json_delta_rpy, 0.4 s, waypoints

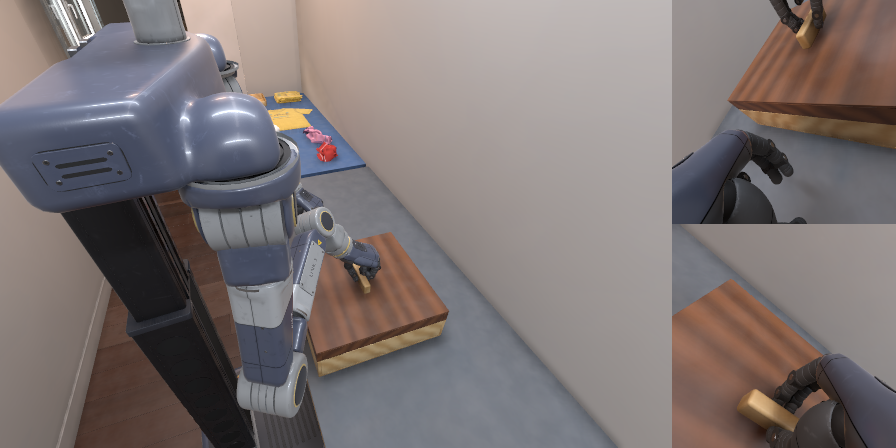R 330 -34 129, 1 -4 -100, 100 -9 2, 12, tips 16 33 124, 25 60 125, 7 60 125, -11 43 56, -22 42 51. L 280 237 98, 0 0 -100, -73 68 0, 42, tips 15 -18 124, 23 -75 125, 6 -75 125, -10 -40 66, -21 -39 59. Base. Camera 64 -524 750, 29 72 -63, 93 -38 -1

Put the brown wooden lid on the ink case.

{"right": {"position": {"x": -0.4, "y": -0.4, "z": -8.2}, "rotation": {"roll": -0.1, "pitch": 0.3, "yaw": 0.1}, "grip": 0.00, "thumb": {"thumb_x": 3.8, "thumb_y": 34.1, "thumb_z": -16.1}, "index": {"index_x": -4.2, "index_y": -19.3, "index_z": -8.4}, "middle": {"middle_x": -2.4, "middle_y": -17.6, "middle_z": -9.6}, "ring": {"ring_x": -0.2, "ring_y": 0.2, "ring_z": -0.4}, "little": {"little_x": 0.5, "little_y": 0.0, "little_z": 0.1}}, "left": {"position": {"x": -0.3, "y": 0.0, "z": 0.3}, "thumb": {"thumb_x": 0.1, "thumb_y": 0.0, "thumb_z": 0.0}, "middle": {"middle_x": -0.1, "middle_y": 0.3, "middle_z": -0.1}, "ring": {"ring_x": -0.1, "ring_y": 0.3, "ring_z": 0.4}, "little": {"little_x": 0.2, "little_y": 0.0, "little_z": 0.1}}}
